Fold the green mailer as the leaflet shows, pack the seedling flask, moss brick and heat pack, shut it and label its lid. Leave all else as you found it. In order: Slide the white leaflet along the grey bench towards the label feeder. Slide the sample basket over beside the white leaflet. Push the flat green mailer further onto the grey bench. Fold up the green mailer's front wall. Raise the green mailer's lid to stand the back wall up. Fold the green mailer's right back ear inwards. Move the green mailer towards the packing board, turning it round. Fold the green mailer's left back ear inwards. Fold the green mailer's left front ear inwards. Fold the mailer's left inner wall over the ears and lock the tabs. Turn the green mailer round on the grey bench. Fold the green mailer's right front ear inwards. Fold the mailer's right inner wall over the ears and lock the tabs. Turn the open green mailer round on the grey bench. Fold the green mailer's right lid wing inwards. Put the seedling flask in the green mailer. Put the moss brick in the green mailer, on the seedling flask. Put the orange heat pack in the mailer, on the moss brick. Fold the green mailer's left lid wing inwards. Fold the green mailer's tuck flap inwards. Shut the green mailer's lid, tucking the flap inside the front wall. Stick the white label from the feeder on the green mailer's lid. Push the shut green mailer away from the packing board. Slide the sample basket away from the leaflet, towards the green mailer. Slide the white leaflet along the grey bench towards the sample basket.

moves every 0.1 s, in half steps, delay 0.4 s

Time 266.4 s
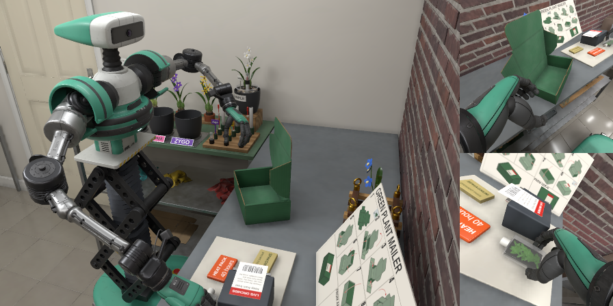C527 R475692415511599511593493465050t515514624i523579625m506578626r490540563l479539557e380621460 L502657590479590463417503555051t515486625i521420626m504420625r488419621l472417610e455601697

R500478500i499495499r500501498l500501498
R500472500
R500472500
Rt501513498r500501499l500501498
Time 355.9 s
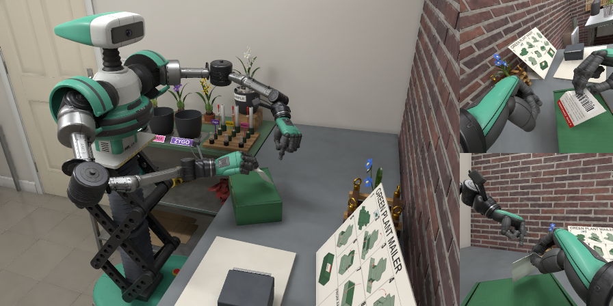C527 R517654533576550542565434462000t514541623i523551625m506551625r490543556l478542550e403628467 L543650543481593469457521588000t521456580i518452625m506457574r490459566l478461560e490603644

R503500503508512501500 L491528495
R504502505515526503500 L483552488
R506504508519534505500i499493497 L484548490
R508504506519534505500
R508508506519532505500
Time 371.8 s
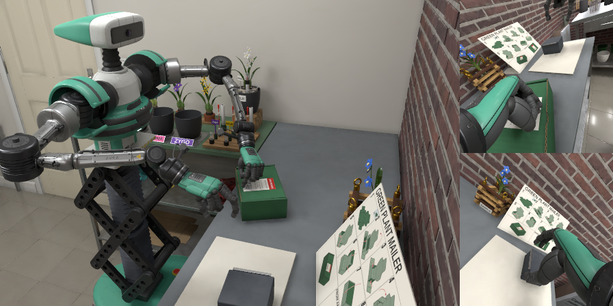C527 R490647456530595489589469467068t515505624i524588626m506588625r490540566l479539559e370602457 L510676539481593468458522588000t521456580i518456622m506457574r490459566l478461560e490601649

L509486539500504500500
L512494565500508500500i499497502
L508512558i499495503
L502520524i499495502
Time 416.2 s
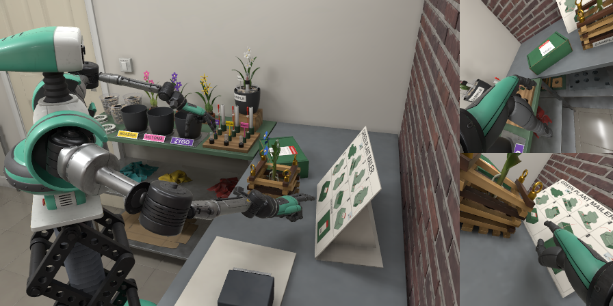C527 R545687499527594520577466555057t524577599i527643597m504653602r491533567l480534562e465612416 L468658623509600502402509482096t515512623i524394624m506394626r490459566l479461560e357595629

hold
hold
hold
hold
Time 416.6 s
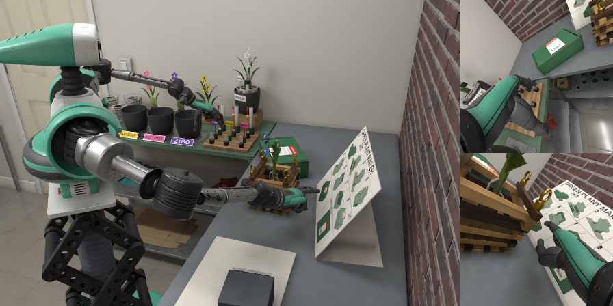C527 R550687508528594519578466553057t524577599i527643597m504653602r491533567l480534562e469612426 L475658634509600501402509484096t515512623i524394624m506394626r490459566l479461560e364595641

hold
hold
hold
hold
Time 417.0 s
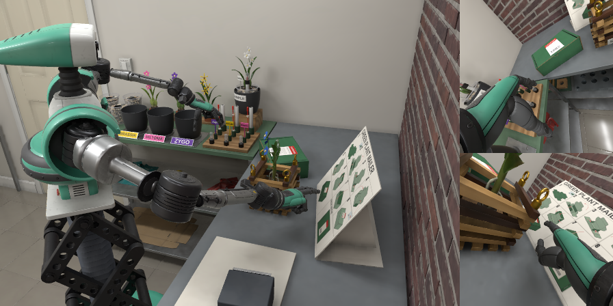C527 R549687506528594520578466553057t524577599i527643597m504653602r491533567l480534562e469612426 L474657632509600502402510484096t515512623i524394624m506394626r490459566l479461560e364595641

hold
R524500511
R548500520
R559498524
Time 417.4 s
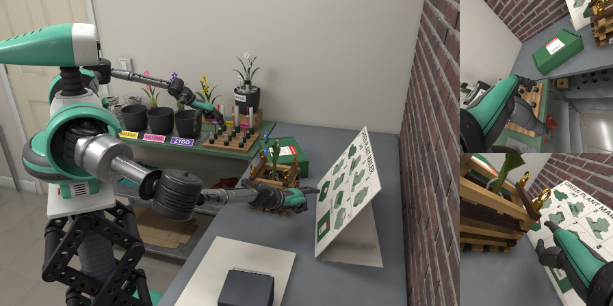C527 R549687507528594520578466553057t524577599i527643597m504653602r491533567l480534562e469612426 L474658633509600502402509484096t515512623i524394624m506394626r490459566l479461560e364595641

R555498517
R546496506
R537496495
R532498489
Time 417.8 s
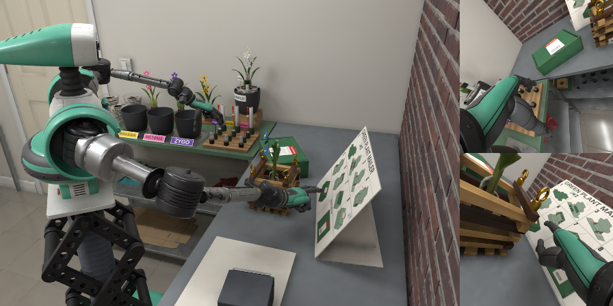C527 R554687509528594520578466553057t524577599i527643597m504653602r491533567l480534562e472612430 L474658632509600502402510484096t515512623i524394624m506394626r490459566l479461560e364595641

R533500486
R534500488
R534500488
R534498488
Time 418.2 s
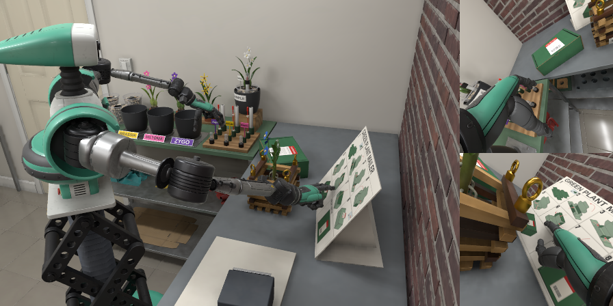C527 R563687511527594520578466553057t524577599i527643597m504653602r491533567l480534562e476610439 L474658633509600502402509484096t515512623i524394624m506394626r490459566l479461560e364595641

R531498487499500498500m498499501
R519496492
hold
Rm500500501
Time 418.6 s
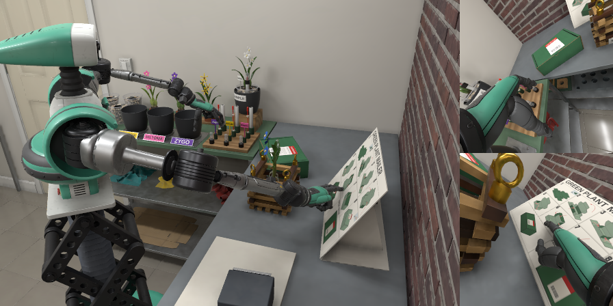C527 R570687508528594520577466553057t524577599i527643597m505654602r491533567l480534562e478608445 L474658633509600502402510484096t515512623i524394624m506394626r490459566l479461560e364595641

Rm501501500
Rm502501499
R484502493t494461522i496462525m500443524r498516539l500505528
R458502483t491429526i494450529m499438523r496557555l496529547
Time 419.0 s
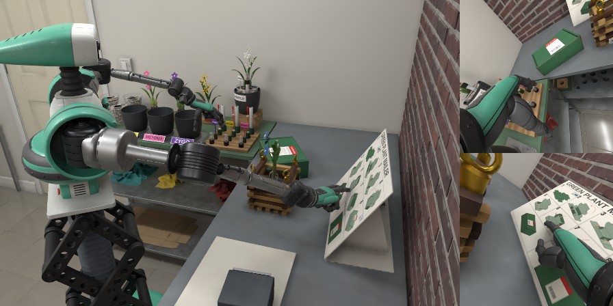C527 R574687507528594519577466554056t524577599i527643597m503653602r491533567l480534562e480607450 L474658633509600502402510484096t515512623i524394624m506394626r490459566l479461560e364595641

R438490465500506503500t492427520i495462521m499453512r495559546l489562538
R432466455500512503500t496446505i498490506m500495499r499550516l490561513
R431448448499516506500t499471498m500510500r501527501l497540494
R432440445499518506500i500506499r501516499l501516493e451462411
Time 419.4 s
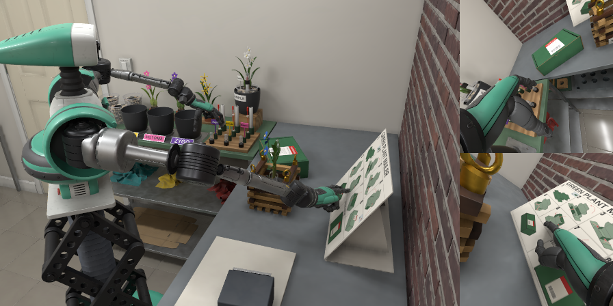C527 R574687507528594519577466554054t523570605i526636604m505643613r491532577l481533569e479607448 L474658633509600502402510484096t515512623i524394624m506394626r490459566l479461560e364595641

R433438446498520507500m500505500r500509499l502507496
R434438445498522507500
R434438445498522510500l500502499
R435438442498520510500
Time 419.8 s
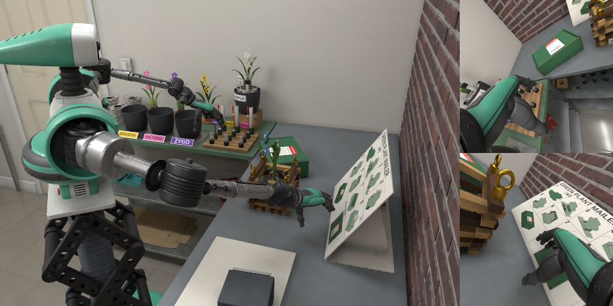C527 R561682498528595517581467548094t515493624i521603625m504602626r487598623l470598606e471606428 L474658632509600502402510484096t515512623i524394624m506394626r490459566l479461560e364595641

R436438444496520508500
R436438444498520507500
R436438444498522507500
R436438444498522510500
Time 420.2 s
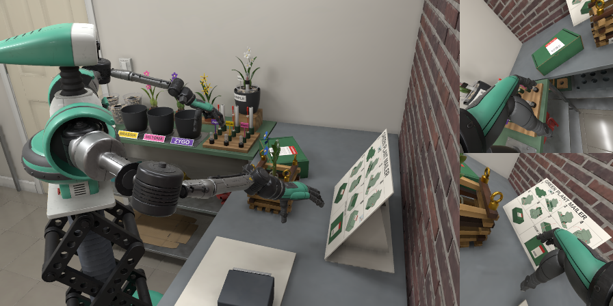C527 R548669487526596511589471536096t515488623i521606624m504606626r487606622l472603603e460600413 L474658633509600502402509484096t515512623i524394624m506394626r490459566l479461560e364595641

R449452456498518507500
R471476477
R492494494500502503500
hold
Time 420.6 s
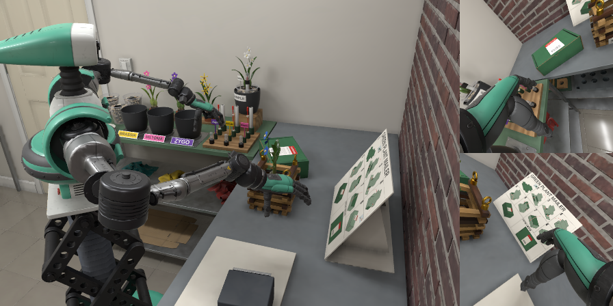C527 R536658476524597507594475525096t515488623i521606624m504606626r487607622l472604602e446599402 L474658632509600502402510484096t515512623i524394624m506394626r490459566l479461560e364595641

hold
hold
hold
hold
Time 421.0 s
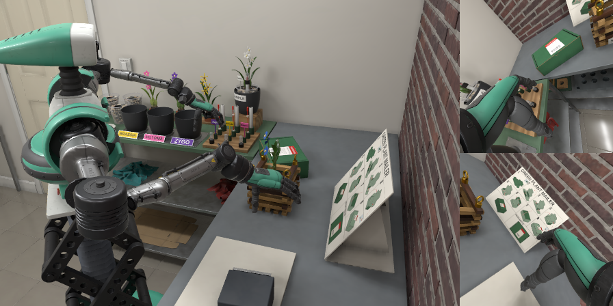C527 R527650469521598503596478516096t515488623i521606624m504606626r487607622l472604602e439600398 L474658632509600502402510484096t515512623i524394624m506394626r490459566l479461560e364595641

hold
hold
hold
hold
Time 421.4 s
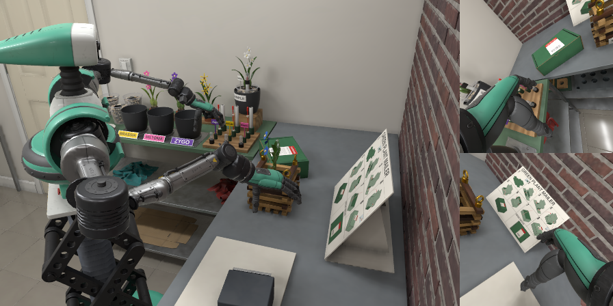C527 R528650469521598503596479516096t515488623i521606624m504606626r487607622l472604602e439599398 L474658632509600502402510484096t515512623i524394624m506394626r490459566l479461560e364595641

R500500500
hold
hold
hold
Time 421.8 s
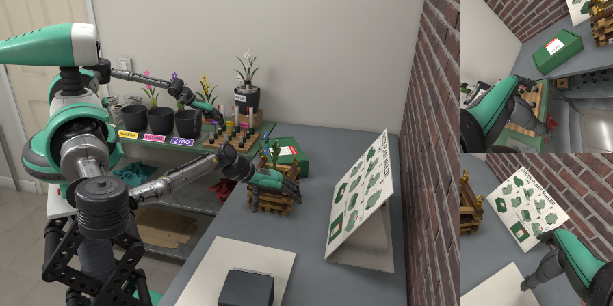C527 R528650469521598503596479516096t515488623i521606624m504606626r487607622l472604602e439599398 L474658633509600502402510484096t515512623i524394624m506394626r490459566l479461560e364595641

hold
hold
hold
hold
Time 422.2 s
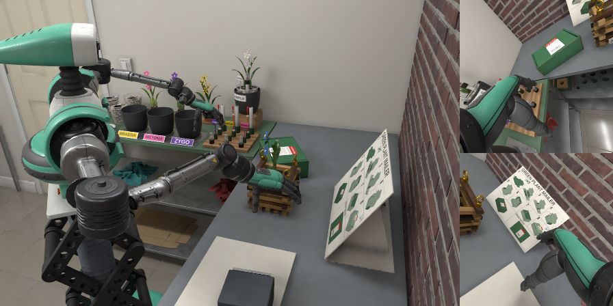C527 R528650469521598503596479516096t515488623i521606624m504606626r487607622l472604602e439599398 L474658632509600502402510484096t515512623i524394624m506394626r490459566l479461560e364595641

done
